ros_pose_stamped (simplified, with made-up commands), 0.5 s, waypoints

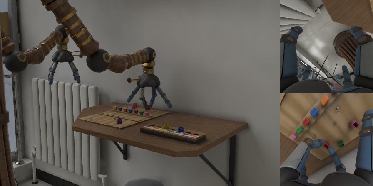R 714 -420 49, 0 0 -100, 99 -13 0, 19, tips 0 -19 179, 139 0 163, 0 20 179, -140 0 163. L 592 85 175, 0 0 -100, 0 -100 0, 195, tips 0 110 179, 110 0 179, 0 -110 179, -110 0 179. Camera -939 -1260 432, 87 47 -17, 48 -88 0
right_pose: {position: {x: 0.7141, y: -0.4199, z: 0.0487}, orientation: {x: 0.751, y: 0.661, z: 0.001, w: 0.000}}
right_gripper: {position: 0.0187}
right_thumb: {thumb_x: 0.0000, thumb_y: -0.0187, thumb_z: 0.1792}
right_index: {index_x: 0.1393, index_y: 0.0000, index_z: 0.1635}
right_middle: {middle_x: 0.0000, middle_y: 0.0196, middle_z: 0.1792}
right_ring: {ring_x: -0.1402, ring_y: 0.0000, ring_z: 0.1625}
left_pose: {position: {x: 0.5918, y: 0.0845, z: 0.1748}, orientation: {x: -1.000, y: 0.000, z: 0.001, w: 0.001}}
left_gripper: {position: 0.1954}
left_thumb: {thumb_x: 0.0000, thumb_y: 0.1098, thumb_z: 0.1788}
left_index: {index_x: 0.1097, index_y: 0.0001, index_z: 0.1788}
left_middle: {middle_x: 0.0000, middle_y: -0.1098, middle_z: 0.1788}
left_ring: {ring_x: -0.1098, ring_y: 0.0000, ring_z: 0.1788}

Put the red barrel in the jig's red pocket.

right_pose: {position: {x: 0.6354, y: -0.4663, z: 0.0788}, orientation: {x: 0.655, y: 0.755, z: -0.001, w: 0.000}}
right_gripper: {position: 0.0037}
right_thumb: {thumb_x: 0.0000, thumb_y: -0.0171, thumb_z: 0.1784}
right_index: {index_x: 0.1403, index_y: 0.0000, index_z: 0.1625}
right_middle: {middle_x: 0.0000, middle_y: 0.0160, middle_z: 0.1774}
right_ring: {ring_x: -0.1372, ring_y: 0.0000, ring_z: 0.1645}
left_pose: {position: {x: 0.5914, y: 0.0843, z: 0.1750}, orientation: {x: -1.000, y: 0.000, z: 0.001, w: 0.001}}
